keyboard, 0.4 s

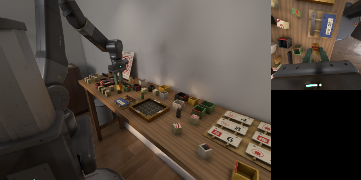R -123 284 775, -1 100 0, -64 0 -77, 28. Base. Camera 396, -2 41 91, 100 6 0

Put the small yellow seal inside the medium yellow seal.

> d103 r4 s30 q17 x27
